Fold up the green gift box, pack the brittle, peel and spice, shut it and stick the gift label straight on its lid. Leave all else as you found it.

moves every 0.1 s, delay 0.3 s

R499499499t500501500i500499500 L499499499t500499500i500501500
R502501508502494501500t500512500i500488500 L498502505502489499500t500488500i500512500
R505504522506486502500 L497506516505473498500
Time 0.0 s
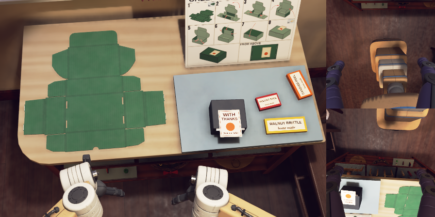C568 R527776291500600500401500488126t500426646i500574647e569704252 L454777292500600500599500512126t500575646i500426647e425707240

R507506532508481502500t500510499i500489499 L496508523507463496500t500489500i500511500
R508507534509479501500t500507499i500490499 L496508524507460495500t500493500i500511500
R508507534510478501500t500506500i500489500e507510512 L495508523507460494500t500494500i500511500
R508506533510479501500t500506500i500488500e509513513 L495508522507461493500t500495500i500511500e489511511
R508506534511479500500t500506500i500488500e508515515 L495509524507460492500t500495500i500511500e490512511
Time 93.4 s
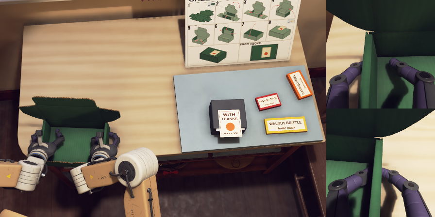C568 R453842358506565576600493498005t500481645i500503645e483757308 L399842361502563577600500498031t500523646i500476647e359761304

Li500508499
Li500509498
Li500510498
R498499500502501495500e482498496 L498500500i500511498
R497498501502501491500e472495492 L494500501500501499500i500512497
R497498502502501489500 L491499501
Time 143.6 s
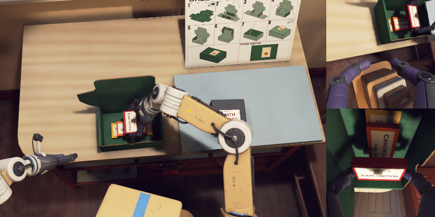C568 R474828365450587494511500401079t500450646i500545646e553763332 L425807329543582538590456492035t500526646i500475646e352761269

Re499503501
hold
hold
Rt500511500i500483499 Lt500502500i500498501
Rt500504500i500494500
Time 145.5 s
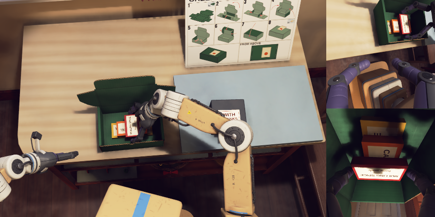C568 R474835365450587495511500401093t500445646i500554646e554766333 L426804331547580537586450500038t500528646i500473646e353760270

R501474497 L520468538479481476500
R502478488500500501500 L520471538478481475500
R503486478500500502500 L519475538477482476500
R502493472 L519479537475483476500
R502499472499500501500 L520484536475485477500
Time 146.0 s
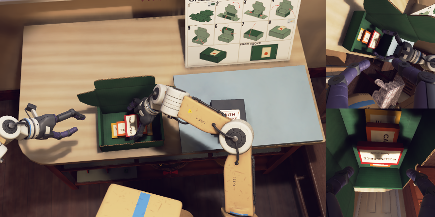C568 R474825364450587495511500401094t500444646i500555646e553760330 L436785352567567533547428551038t500528646i500473646e360758283

R502502471499500502500 L520488538476488480500
R503503473 L519492536481491484500
R502501483 L513496522490494490500
R501499493
hold
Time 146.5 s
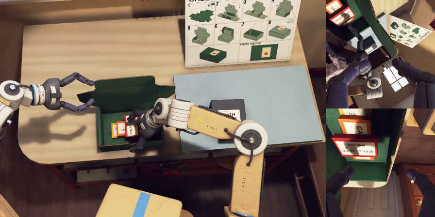C568 R475822351448585495510500401094t500444646i500555646e563759329 L446775373583548527499453588038t500528646i500473646e373761300

L500499498500500500500
hold
hold
Rt500505500i500495500 L510504502t500494500i500505500
L520509506499500500500
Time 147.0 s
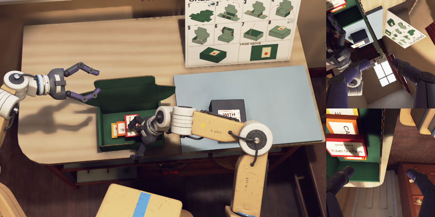C568 R475822347447585495510500401094t500444646i500555646e565760329 L449774379586543527490462592038t500528646i500473646e378762304

Rt500505500i500495500 L525511507t500494500i500505500
Ri500494500 L523510505t500494500i500505500
Ri500495500 L518507503500500500500t500494500i500505500
Rt500502500i500495500 L511504501t500494500i500505500
Rt500503500i500495500 L505501500t500494500i500505500
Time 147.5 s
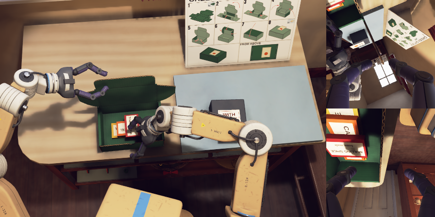C568 R475823347447585494510500401085t500449646i500550646e565760329 L456778382586544526491463593028t500522646i500478646e382764308

Rt500504500i500495500 Lt500494500i500505500
Ri500495500 L501499498t500494500i500505500
Rt500503500i500495500 Lt500494500i500505500
Rt500503500i500495500 Lt500494500i500505500
Rt500505500i500495500 Li500505500
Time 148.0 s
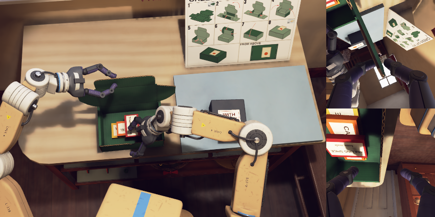C568 R475823347447585494510500401074t500453646i500543646e565760329 L461780384586544526491464593011t500513646i500485647e385765310

Rt500505500i500495500 Lt500498499i500502499
Rt500505500i500495500 Lt500493496i500510495
R499501499t500505500i500495500 Lt500488493i500518491
R497504498t500505500i500495500 Lt500485492i500522489
R494510498t500505500i500495500
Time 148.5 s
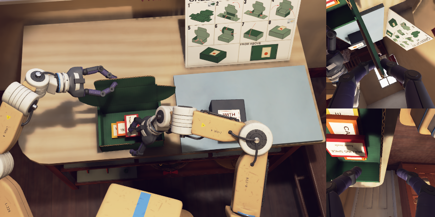C568 R475823347447585494510500401061t500459646i500536646e565760329 L461780383586544526491463593001t500507647i500489647e385765310

R491516498t500505500i500495500
R489518498t500505500i500495500
R490517498t500504500i500495500
R495510498t500504500i500495500
R498503498t500504500i500495500 L500498498
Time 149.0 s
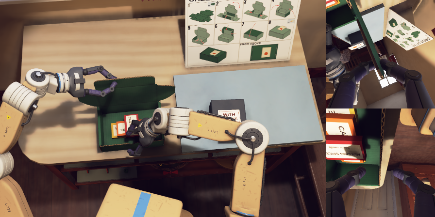C568 R472827346447585494511500401046t500466646i500529646e562763331 L461780383586544526491464593000t500505645i500491646e385765310

Rt500504500i500495500
Rt500504500i500495500
Rt500504500i500495500
Rt500504500i500495500
Rt500504500i500495500
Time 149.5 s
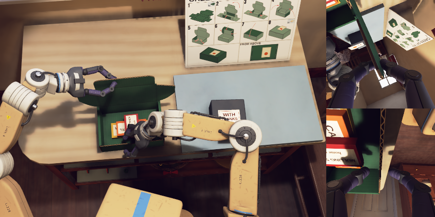C568 R469833346447585494510500401033t500473646i500522646e559765332 L461780383586544526491464593000t500505645i500491646e385765310

Rt500504500i500495500
Rt500504500i500495500
Rt500504500i500495500
Rt500504500i500495500
Rt500504500i500495500
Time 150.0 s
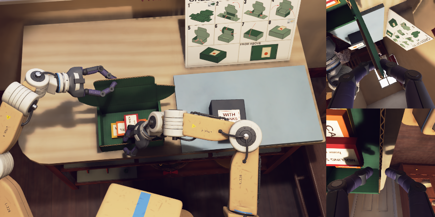C568 R469833346447585494510500401019t500479646i500515647e559765332 L461780383586544526491464593000t500505645i500491646e385765310

Rt500504500i500495500
Rt500504500i500495500
Rt500504500
Rt500504501i500500499 L501499498502500500500
Rt500504500 L501499496508500501500
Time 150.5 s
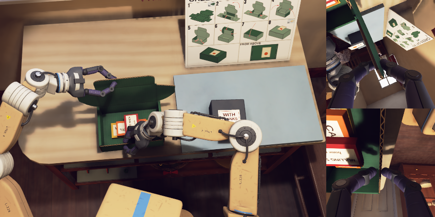C568 R469833346447585494510500401006t500485646i500508647e559765332 L461780383586544526491464593000t500505645i500491646e385765310

Rt500503498i500493497 L501499495514500502500
Rt500508496i500485494 L501500494517500501500
Rt500512493i500477489 L501500493518500501500e481509492
Rt500514493i500479489 L500500493518500502500
L500500494517500502500
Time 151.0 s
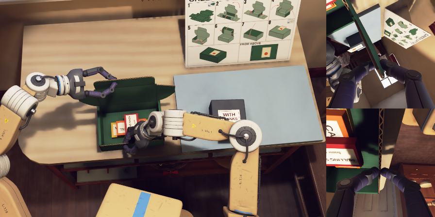C568 R469832346447585494510500401000t500490646i500507646e559765332 L461780383585542531491453588000t500506646i500490646e380767309

Rt500515493 L501501493517500501500
L501502491518500501500
L502503490518500502500
L502504490518500502500
L502506490518500502500
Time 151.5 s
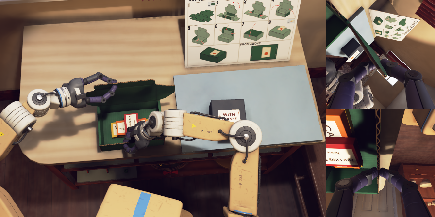C568 R469833346447585494510500401000t500489646i500503646e559766332 L461781380584532543493427568000t500507646i500490646e371772304

L501507490518500502500
L501509491518500502500
L501511492518499502500
L501513493518500502500
L501514494517500502500
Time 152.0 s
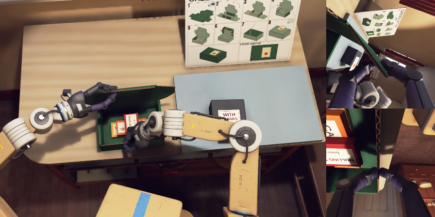C568 R469833346447585494510500401000t500489646i500503646e559766332 L462783375584519551496409541000t500507646i500491646e364779299

L501517495517500502500i500518491
L501519497518500502500
L500521499518500502500
L500520500516500502500
L500513501510499501500
